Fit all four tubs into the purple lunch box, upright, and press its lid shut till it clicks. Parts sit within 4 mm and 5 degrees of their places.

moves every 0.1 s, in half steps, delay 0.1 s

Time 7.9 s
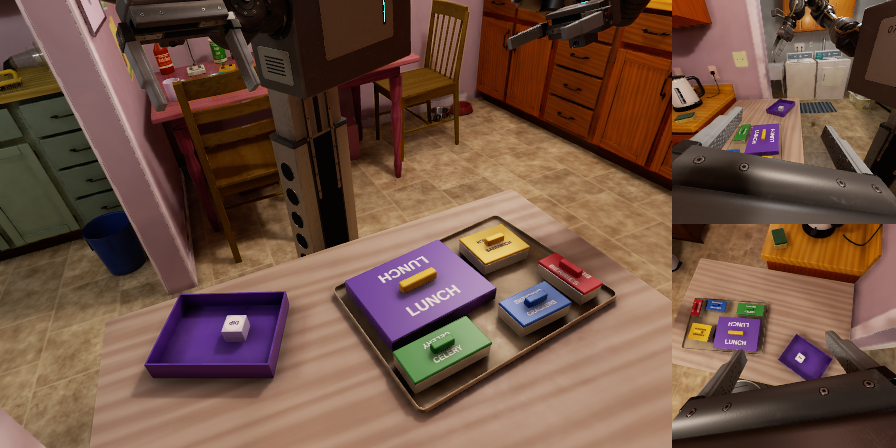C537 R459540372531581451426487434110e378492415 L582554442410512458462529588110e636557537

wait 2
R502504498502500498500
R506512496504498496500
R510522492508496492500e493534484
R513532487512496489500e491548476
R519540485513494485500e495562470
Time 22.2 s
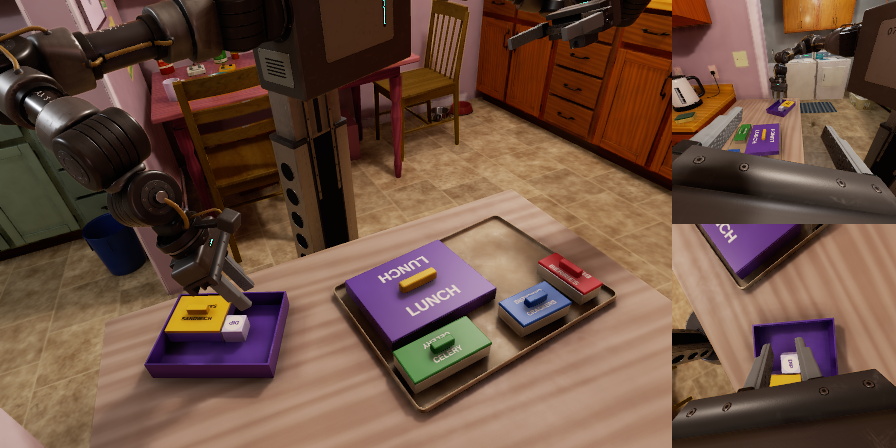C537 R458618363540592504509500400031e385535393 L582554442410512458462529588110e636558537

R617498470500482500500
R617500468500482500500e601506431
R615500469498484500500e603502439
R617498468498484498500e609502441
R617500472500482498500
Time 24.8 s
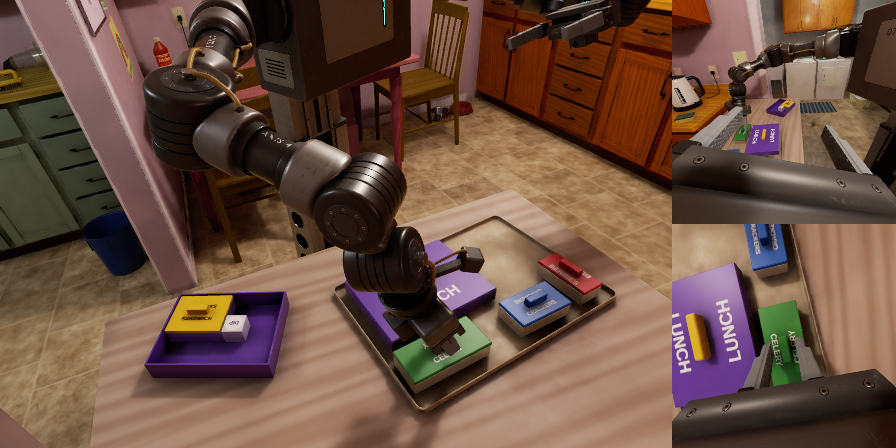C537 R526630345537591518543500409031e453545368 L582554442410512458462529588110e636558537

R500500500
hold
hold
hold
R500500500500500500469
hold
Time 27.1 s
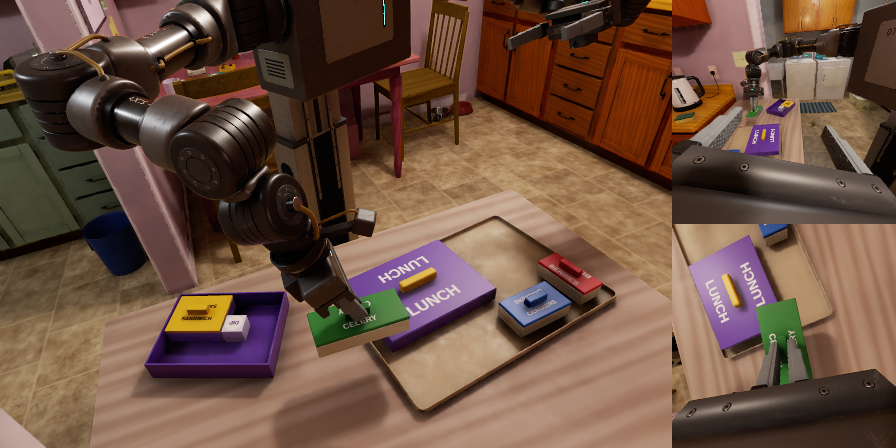C537 R493612348540591510526500403011e415536374 L582554442410512458462529588110e636558537

R384498509500518500500
R384500509500518502500
R386500509500518502500
R386500509502516500500
R384500509502516500500
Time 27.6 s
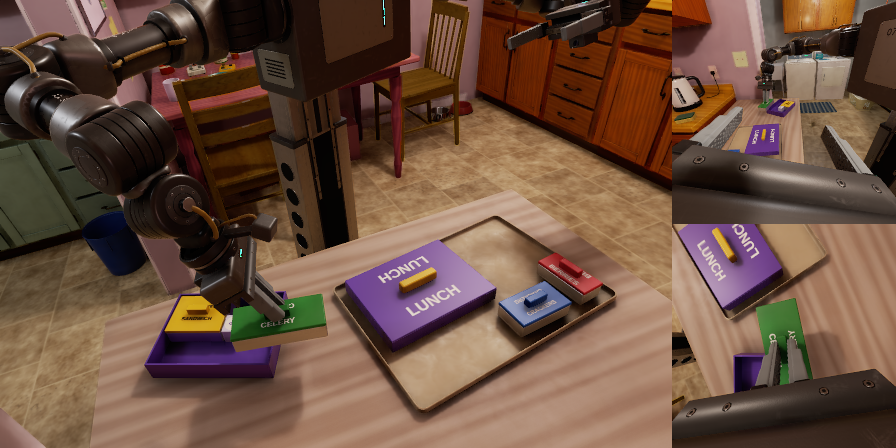C537 R465612350540591504511499401011e392536387 L581554442410512458462529588110e636558537

R384500509500518500500
R386500511500518500500
R396512511500516500500e449500558
R416530506500512500500
R446542503500508500500
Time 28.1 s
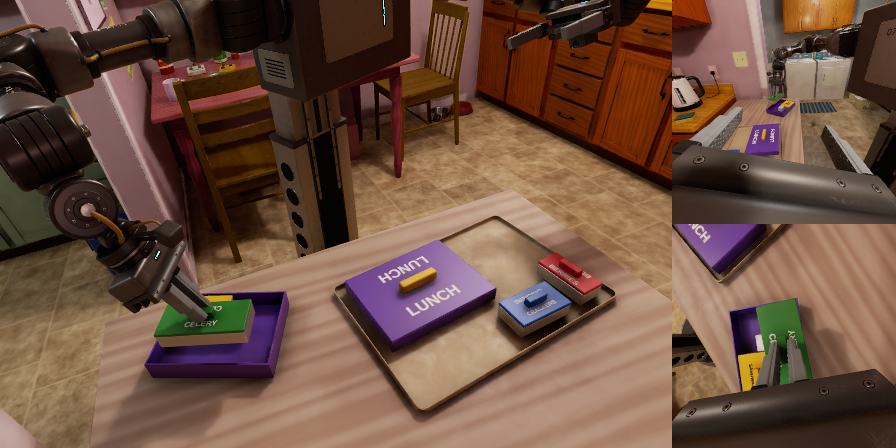C537 R437613353541591499496500400011e375534404 L581554442410512458462529588110e636558537

R474542501
R494530500500502502500
hold
hold
R500498502
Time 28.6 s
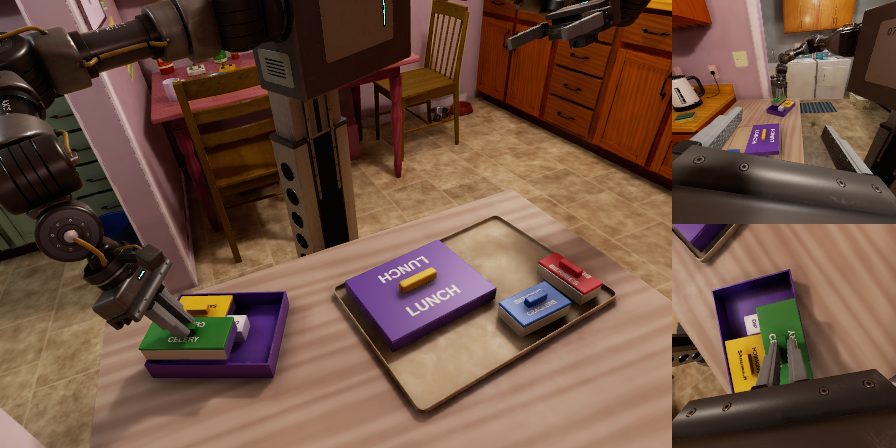C537 R430621353540591497492500400011e374535406 L582554442410512458462529588110e636558537

hold
hold
hold
R500502500
R500504502
R500508502
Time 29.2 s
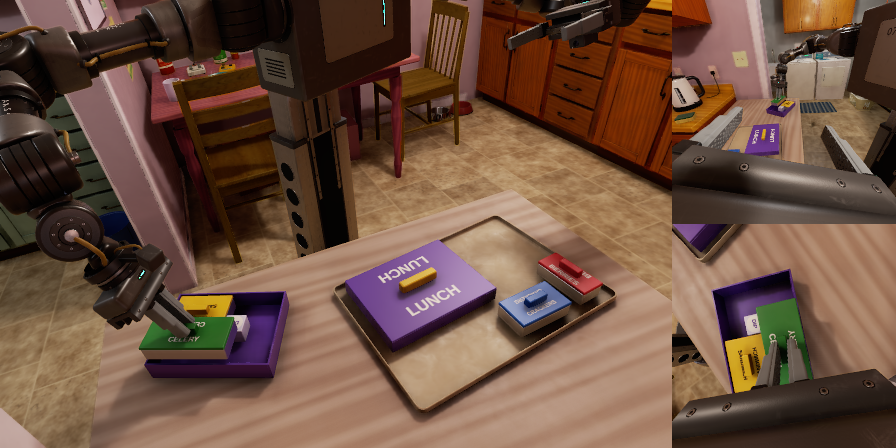C537 R429621353540591497492500400011e374535406 L582554442410512458462529588110e636558537

R498510502
R498512500
R500512500
R500512500
R500512500
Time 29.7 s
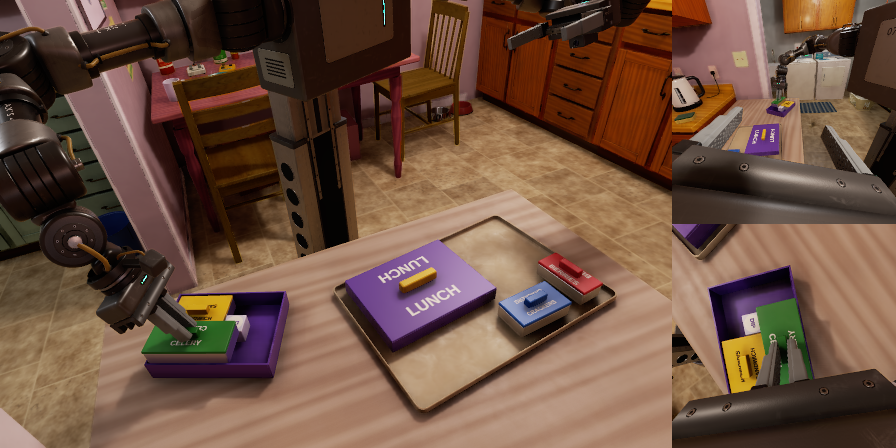C537 R429624353540591497492500400011e374535405 L582554442410512458462529588110e636558537

R500510500
R500510500
R500510500
R500512500
R500512502
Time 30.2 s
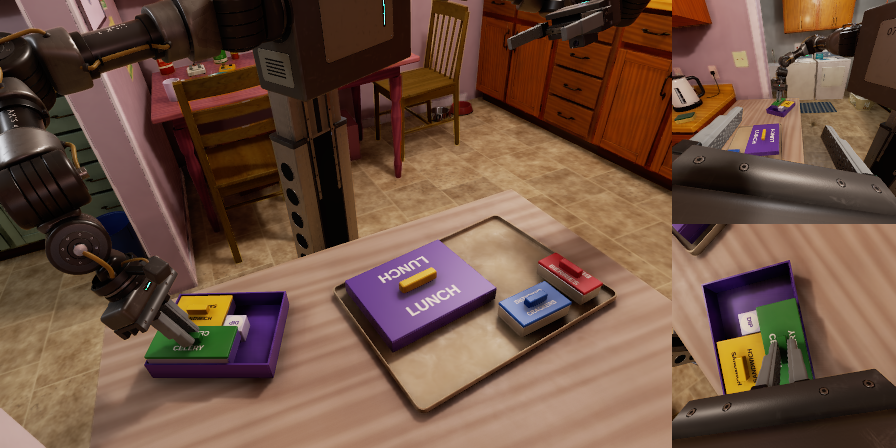C537 R429627353540591497492500400011e375535404 L582554442410512458462529588110e636558537

R498512502
R500510500
R500512500
R500512500
R500510500
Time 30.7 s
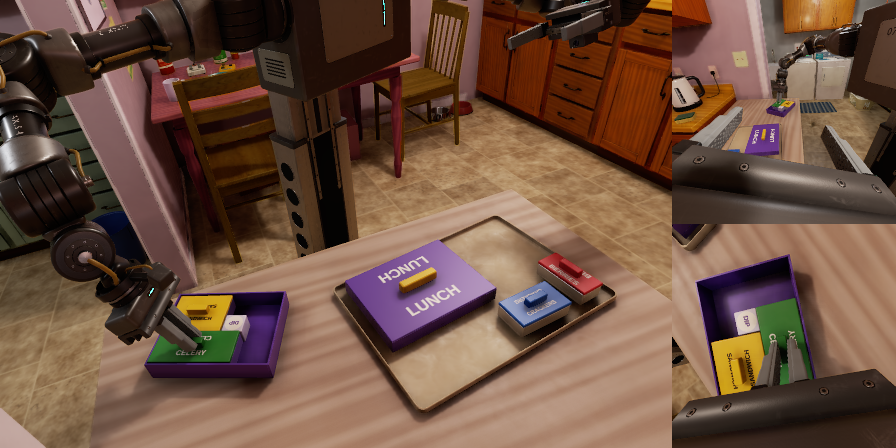C537 R429631353540591497492500400011e376535403 L582554442410512458462529588110e636558537

hold
R500500500500500500500
hold
hold
hold
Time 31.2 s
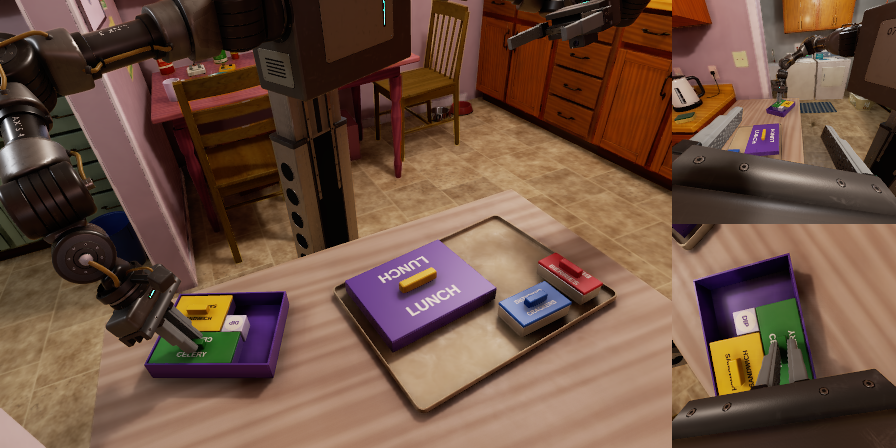C537 R429631353541591497492500400011e376535403 L581554442410512458462529588110e636558537

hold
hold
R500500502500500500520
hold
hold
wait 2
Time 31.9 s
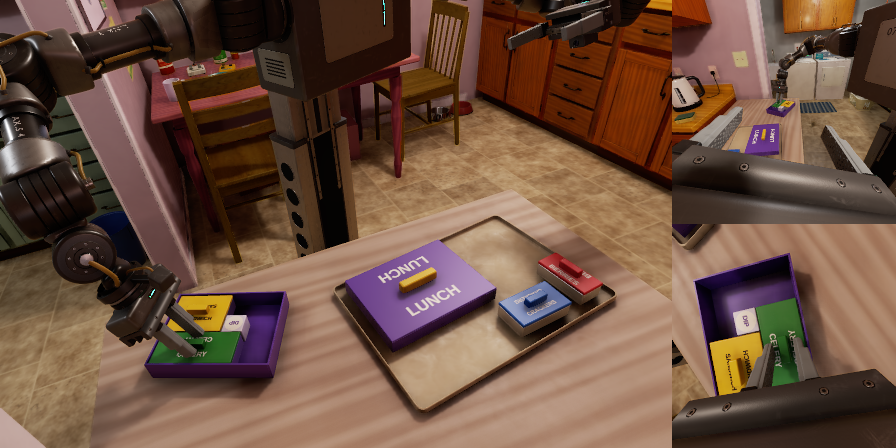C537 R429631353541591497492500400031e376535403 L582554442410512458462529588110e636558537

hold
R500490500
R500472500
R508452502
R530436503500498500500
R558442505500494500500
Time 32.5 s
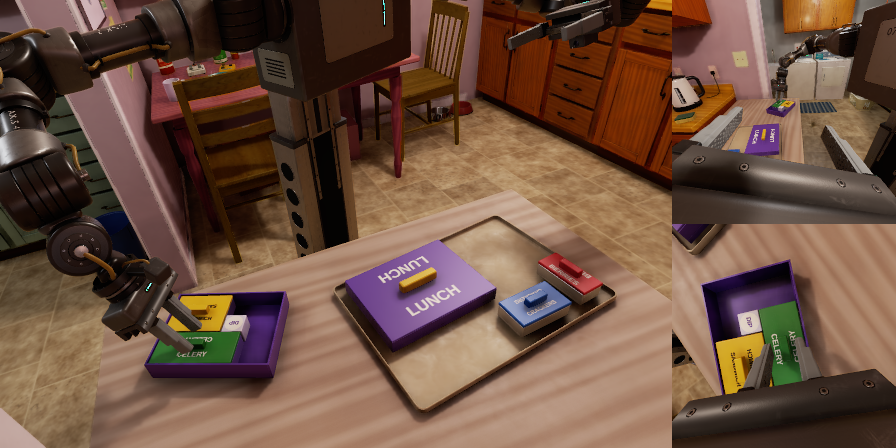C537 R430626353541591497492500400031e375535405 L581554442410512458462529588110e636558537

R588466506500490500500
R610488507500488500500
R618498506500488500500
R621500508500488500500
R619500510500488500500
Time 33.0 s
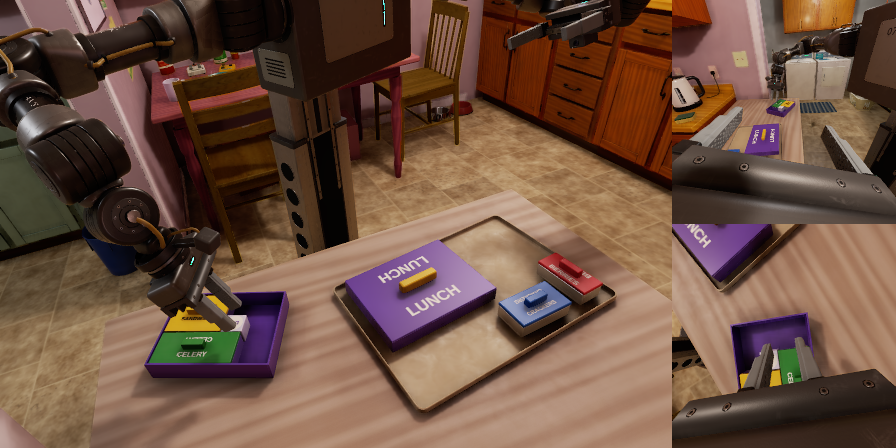C537 R451618355541591500500500400031e382535397 L582554442410512458462529588110e636558537

R619500510500488498500
R619498510500488498500
R619500508500488500500e587502440
R621500508500486500500
R618498506500486498500
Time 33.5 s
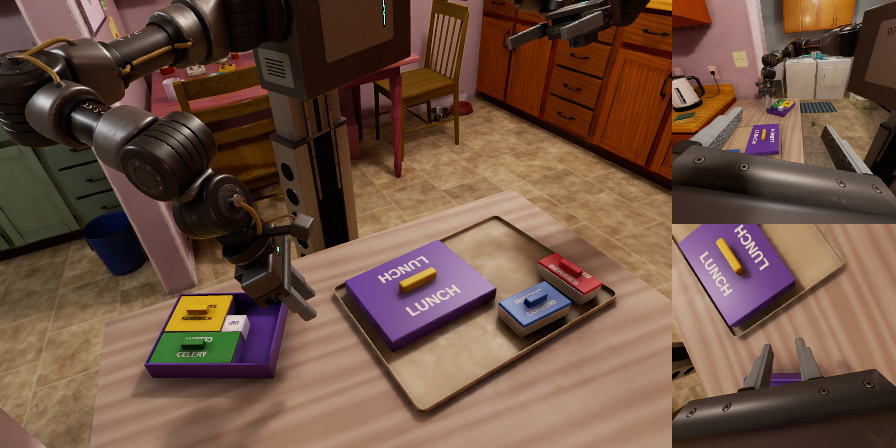C537 R484618357541591505512500401031e405537379 L581554442410512458462529588110e636557537

R619500508500488498500
R617498511500488500500
R619498510500488500500
R619498508500488498500
R619500508500488498500
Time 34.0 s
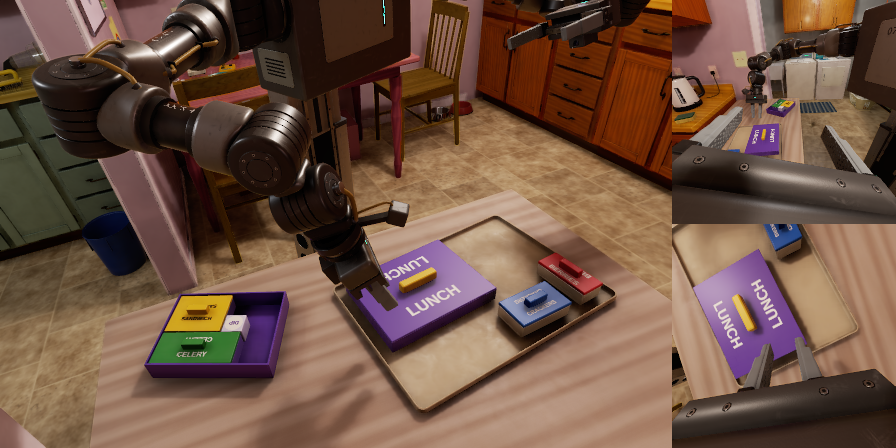C537 R510618359540591509522500402031e425539371 L581554442410512458462529588110e636557537

R619500508500488500500
R619500510500488500500
R619498508498488500500e618492502
R619498508498488498500
R615500509498488498500
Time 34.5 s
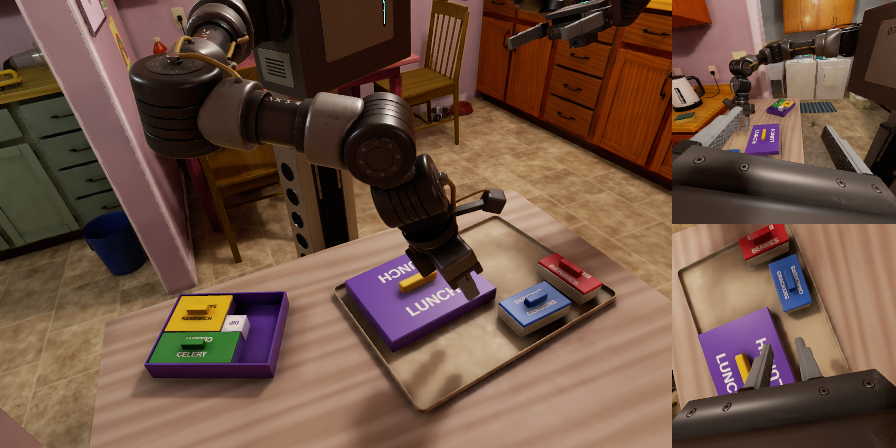C537 R543618361539591514533500406031e461539368 L582554442410512458462529588110e636557537

R609508509500488500500
R594510508500490500500
R564510505
R534508502498498498500
hold
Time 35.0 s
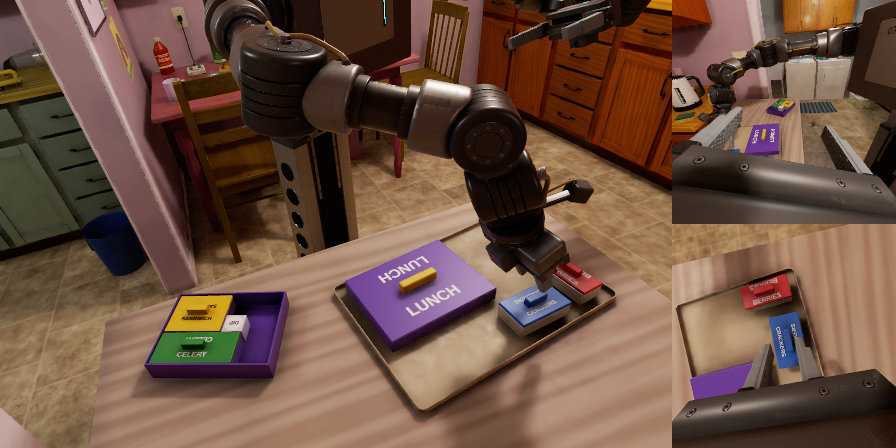C537 R564620363538591517540500408031e482540373 L582554442410512458462529588110e636557537

hold
R498500500500500500500
hold
hold
hold
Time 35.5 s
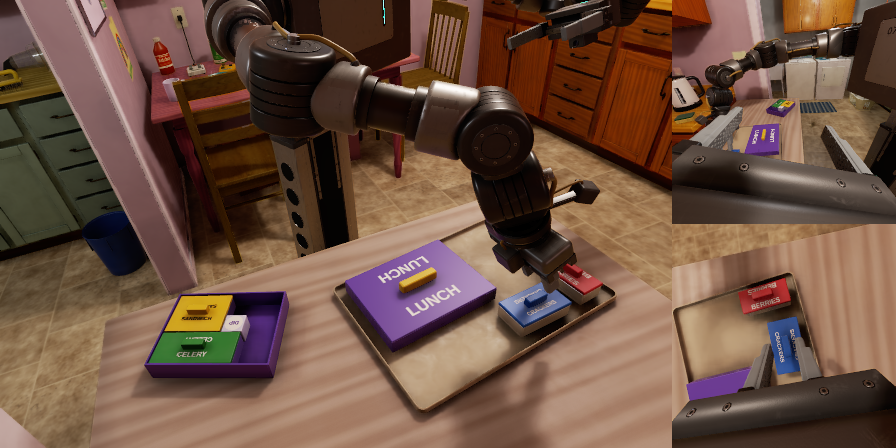C537 R566620363539591517540500409031e483540374 L582554442410512458462529588110e636557537

hold
hold
hold
R500524500
R500548500
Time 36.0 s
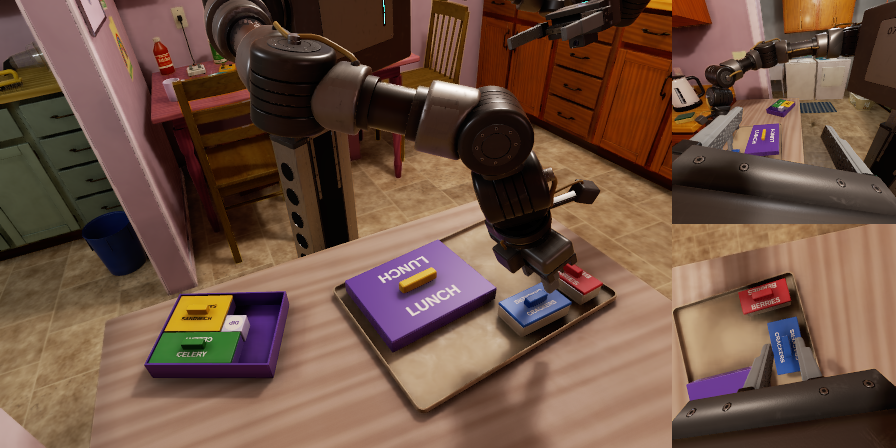C537 R566620363539591517540500409031e483540374 L582554442410512458462529588110e636557537

R500556500
R500542498
R500524500
hold
hold
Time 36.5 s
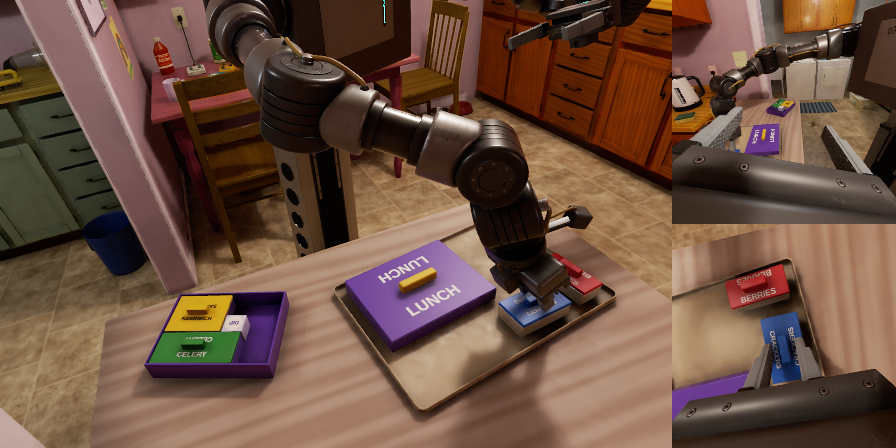C537 R566631363539591517540500408031e485546375 L582554442410512458462529588110e636557537

hold
R500500500
hold
hold
R500500500500500500469
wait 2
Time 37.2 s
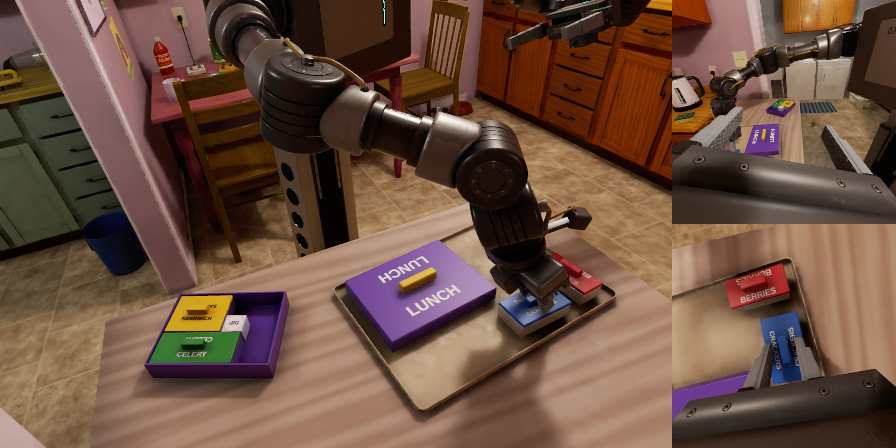C537 R566631363539591517540500408026e485546375 L582554442410512458462529588110e636557537

hold
hold
hold
R500488500
R500470500
R498442500
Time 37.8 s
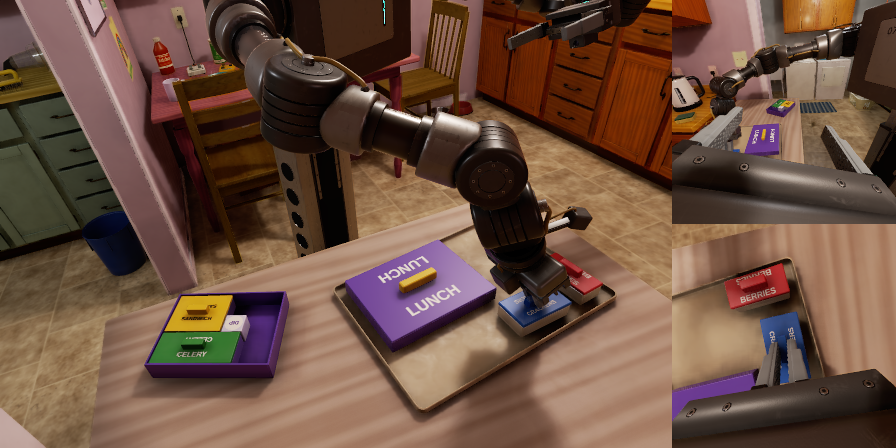C537 R566630363539591517540500408011e485546375 L582554442410512458462529588110e636557537

R494416500500502500500
R482412499500510500500
R462436498502520500500
R442466495502530500500
R430488493500538500500
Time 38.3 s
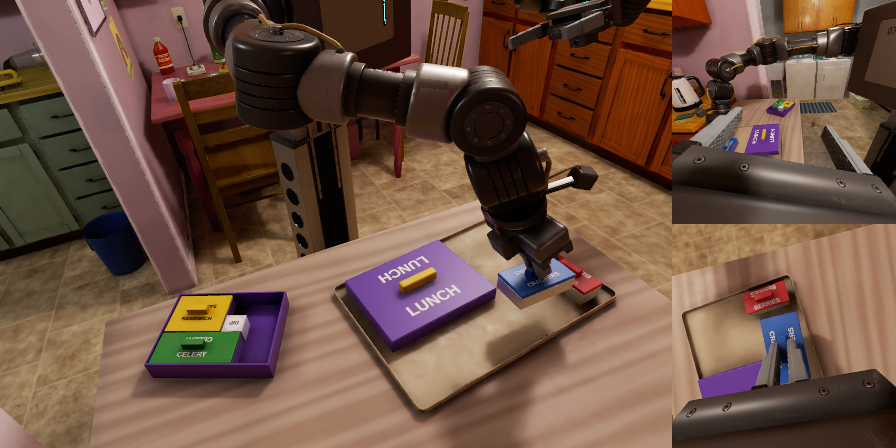C537 R563614363540591514534499406011e477537372 L582554442410512458462529588110e636557537

R424498492500540500500
R422500494500542500500
R424500494502540500500
R424500494500540500500
R422502494500542500500
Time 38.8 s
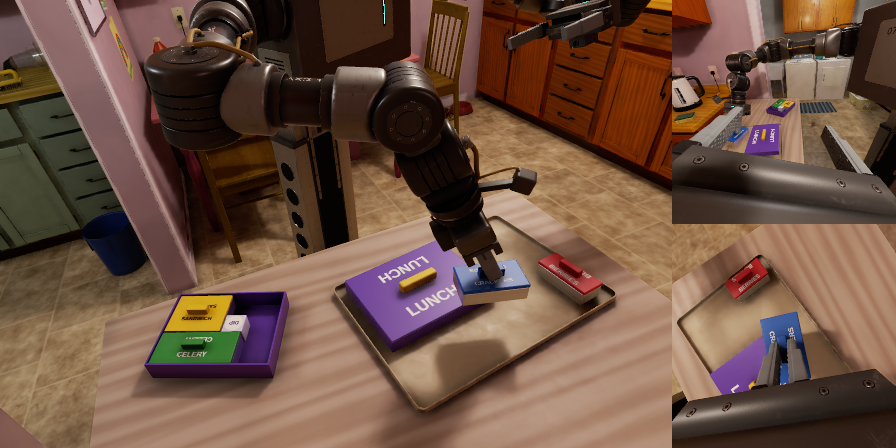C537 R544612361543590500501500400011e455538368 L582554442410512458462529588110e636557537

R424500494500542500500
R424498494502542500500
R424498494502540500500
R422500494500540502500
R420500494500542502500
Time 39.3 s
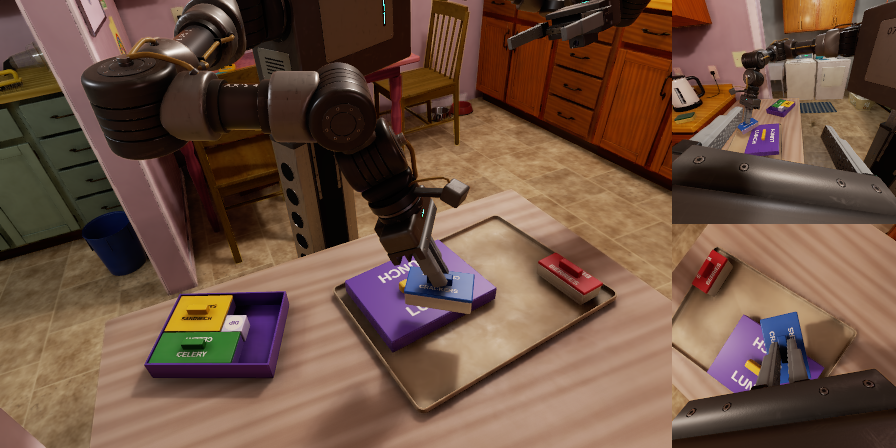C537 R525612359540590486466500406011e437539369 L582554442410512458462529588110e636557537

R422500494500542500500
R422500494500540500500
R420500494500540500500
R420500494500542500500e455488514
R422500496500542500500
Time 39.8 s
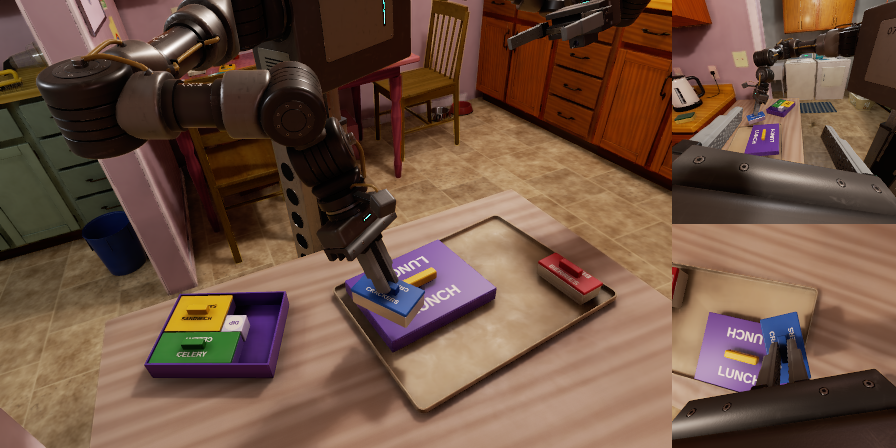C537 R503612357532590471433500426011e421538372 L582554442410512458462529588110e636557537

R420500496500542502500
R420500496500540502500
R420500494500540502500
R420500496500540500500
R418500496500542500500
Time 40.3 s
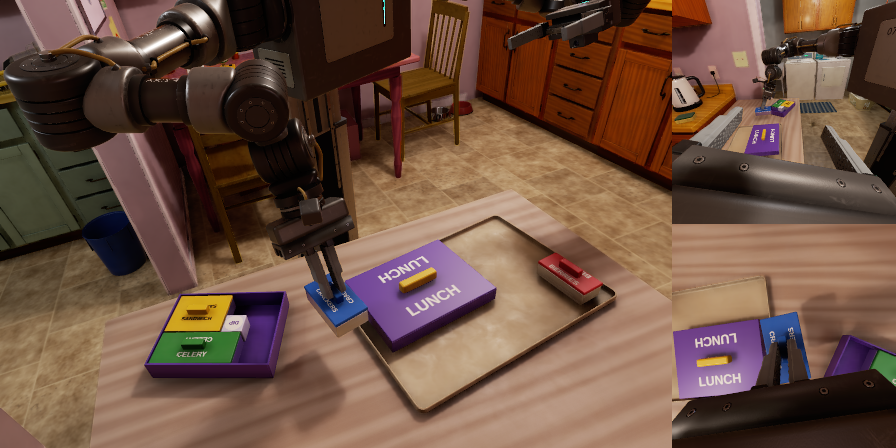C537 R486612356521591463413500451011e413537375 L582554442410512458462529588110e636558537

R418500496500542500500
R420500496500542502500e471486513
R420500496500542502500e471482513
R420500498500542500500e469482517
R426512499500538500500
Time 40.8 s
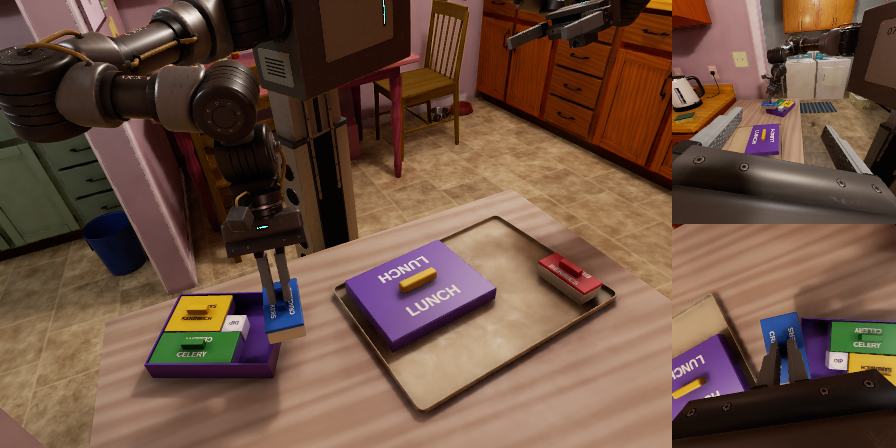C537 R464612355505591458401500489011e402534381 L582554442410512458462529588110e636557537

R440532499500530500500
R460542498500520502500
R482542499
R496528500500502500500
R500514502
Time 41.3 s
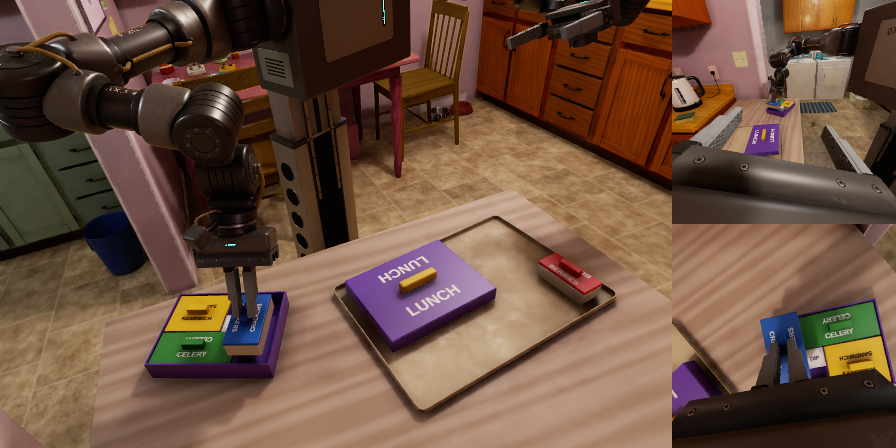C537 R453620355496591458400499508011e399536382 L581554442410512458462529588110e636557537

hold
hold
hold
hold
hold
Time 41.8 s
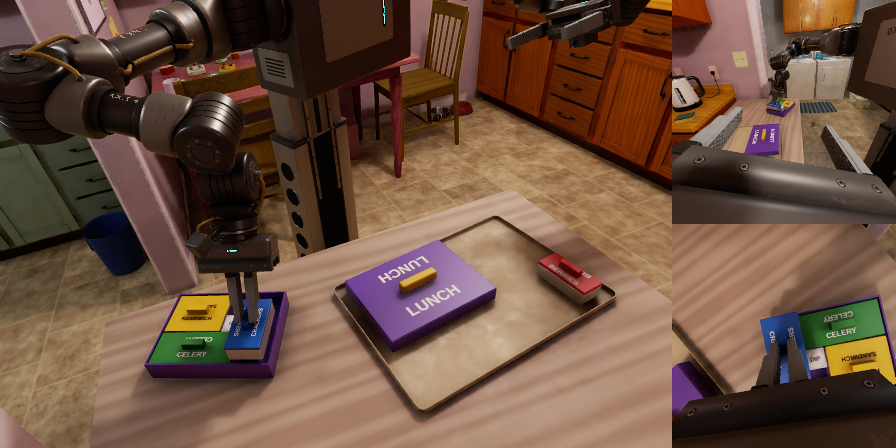C537 R453621355497591458400500507011e399536383 L582554442410512458462529588110e636557537

R500502500
R500506500
R500512500
R500512500
R500512500
R500512502
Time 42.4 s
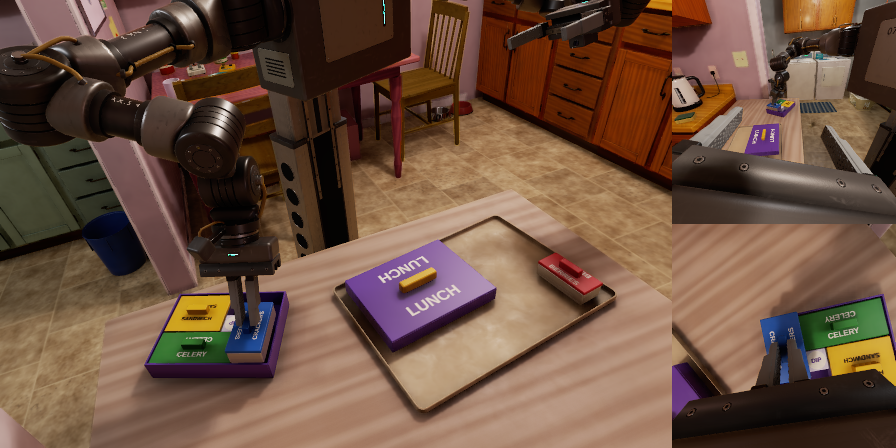C537 R453623355497591458400500508011e399537382 L582554442410512458462529588110e636557537

R500512502
R498512500500500500500
R498512500
R498512500
R498512500
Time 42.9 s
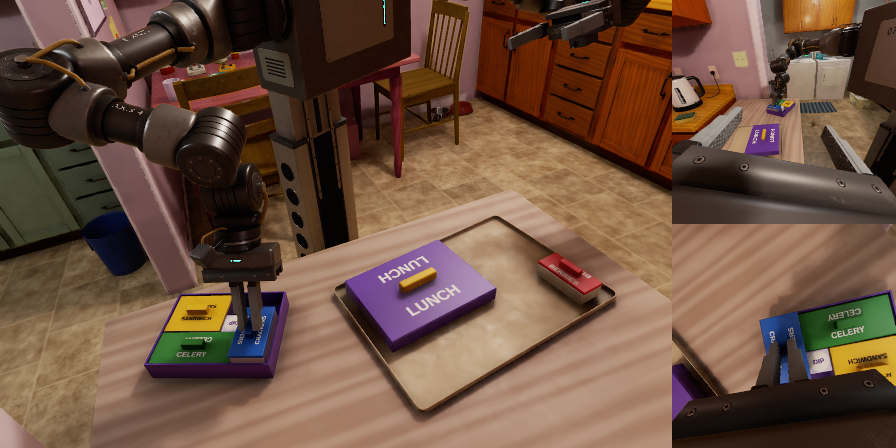C537 R453626355497591458400500508011e399538382 L582554442410512458462529588110e636557537

R498512500
R498512500
R498512502
R500512500
R500512500
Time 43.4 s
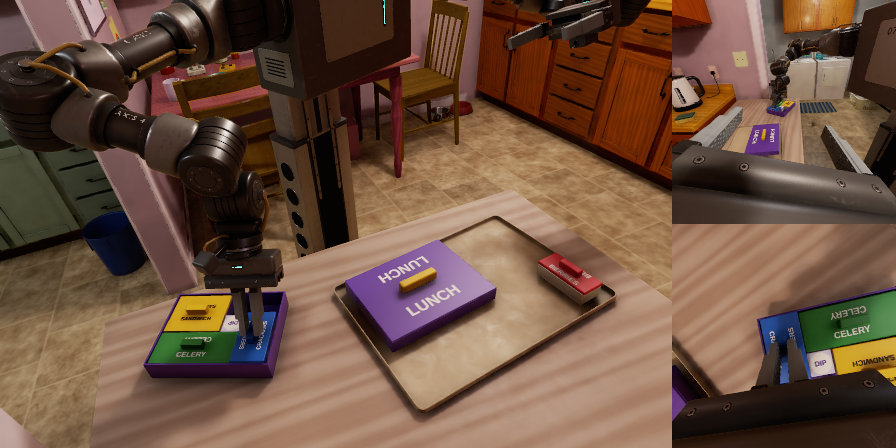C537 R453630355497591458400500508011e400539382 L582554442410512458462529588110e636557537

R500512500
hold
R500500500
hold
hold
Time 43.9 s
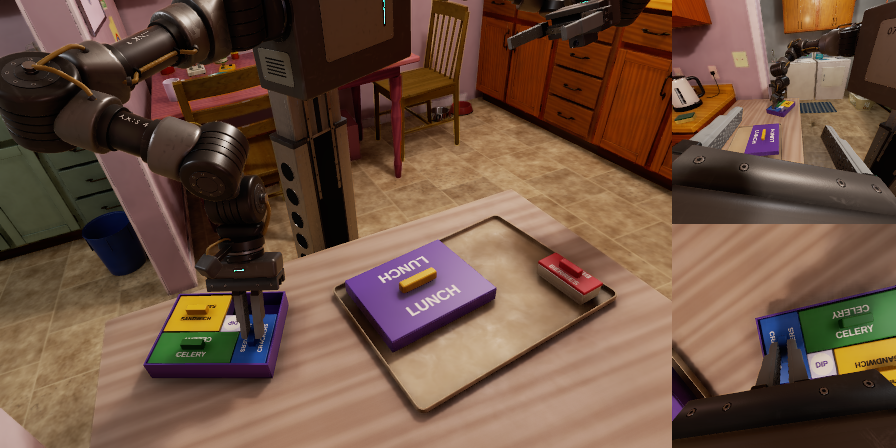C537 R453631355497591458400500508011e400539382 L582554442410512458462529588110e636557537

hold
hold
hold
R500500500500500500520
hold
hold
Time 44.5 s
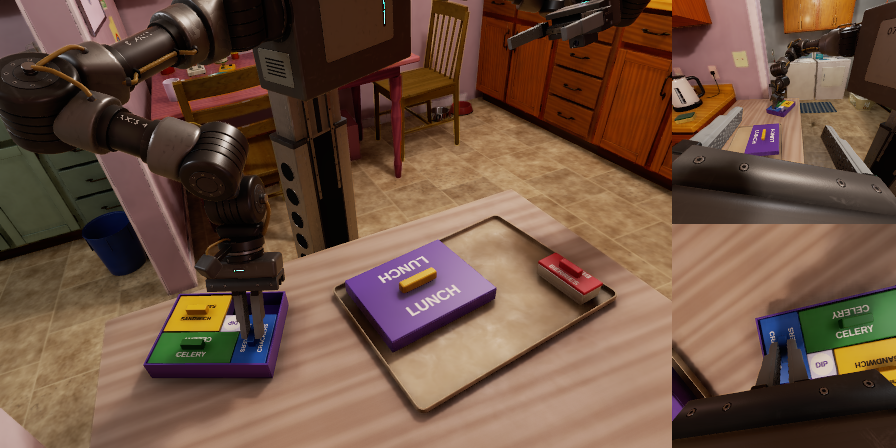C537 R453631355497591458400500508011e400539382 L582554442410512458462529588110e636557537

hold
hold
hold
R500488502
R500470502
R510450502
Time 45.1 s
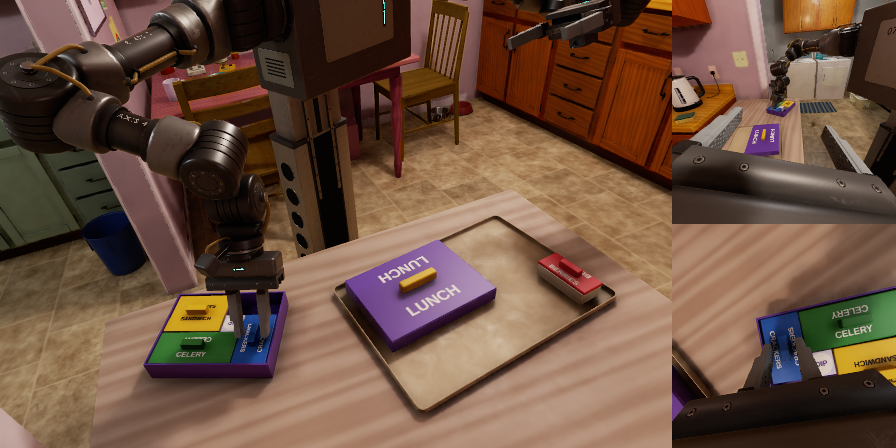C537 R453629355497591458400500507031e400539382 L582554442410512458462529588110e636557537

R530436505500498500500
R560444509502494500500e553478469
R591468516502490500500e590470452
R609492517500486502500e624460446
R615500519500486502500e636454452
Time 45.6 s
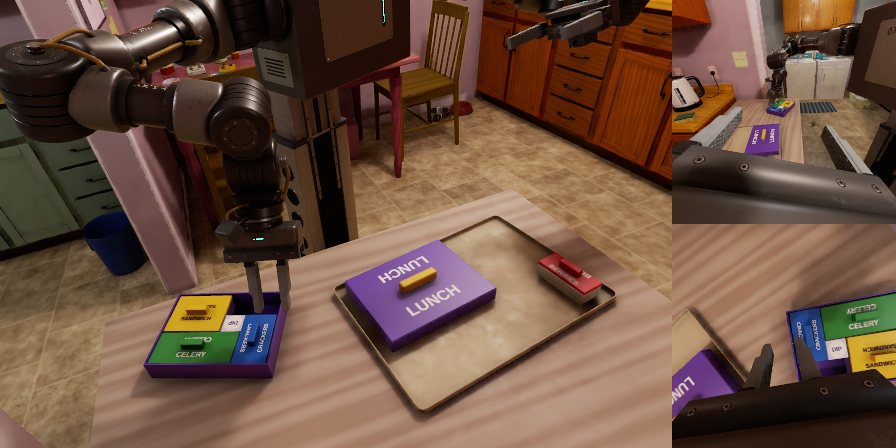C537 R466618357499591458400501503031e409534377 L581554442410512458462529588110e636557537

R615498519500486500500e634452464
R615498521500488500500
R613500521500486500500
R613500521502486500500
R615500519502486500500
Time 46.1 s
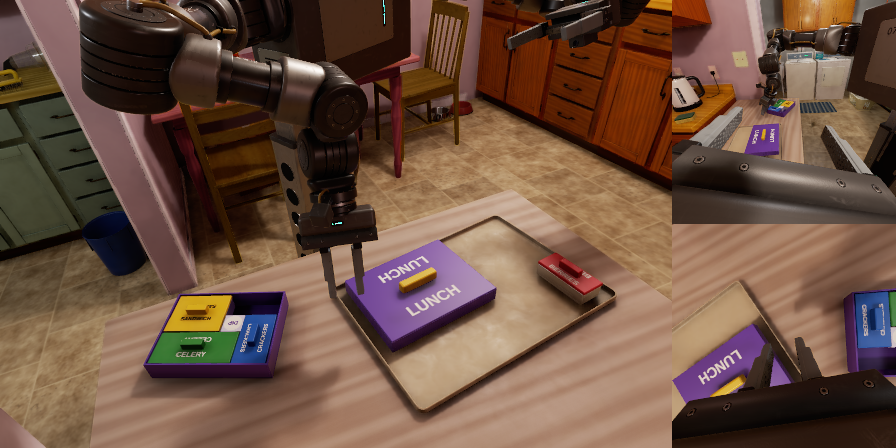C537 R494618362503591458400500491031e442526368 L582554442410512458462529588110e636558537

R615500519500486500500e614490507
R615500521500486498500e615478515
R615498521500486498500e609478521
R615498521500486500500e599490523
R615500521500486500500e597504527
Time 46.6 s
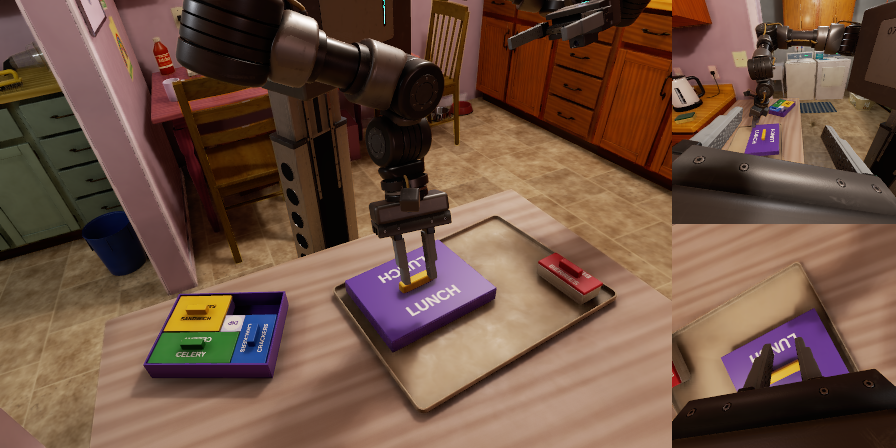C537 R523618367508591459402500479031e470522370 L582554442410512458462529588110e636557537

R615500519500488500500e590508530
R615500519500488498500e586504534
R615498521502486498500e582508536
R613498521500486500500e582508542
R615498521500486500500e580522544
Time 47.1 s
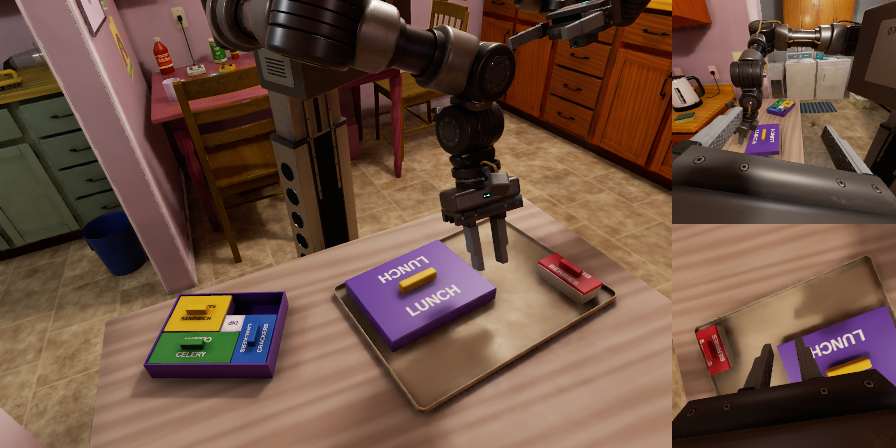C537 R552618371513591461405500468031e492523378 L582554442410512458462529588110e636557537

R613498519500486500500
R611502519500486498500
R607506519500486498500
R587510516500490498500
R561512511500494500500
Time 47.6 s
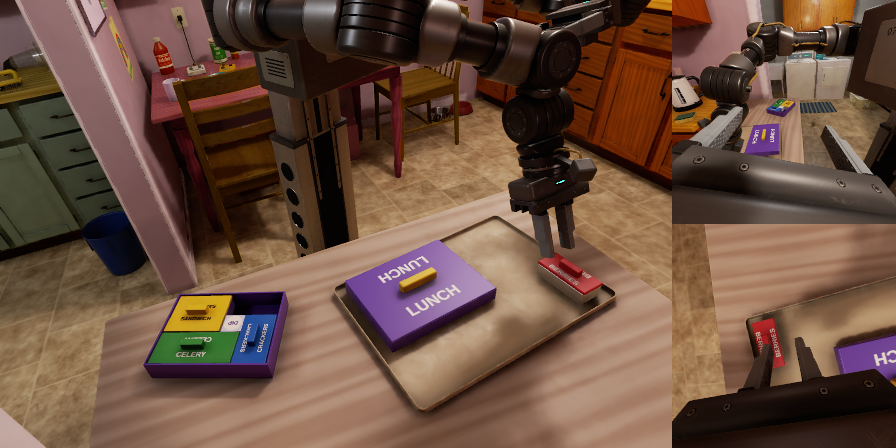C537 R581619377517592464410500457031e515530394 L582554442410512458462529588110e636558537

R530508503498496500500
R510506500
hold
R498500500
hold
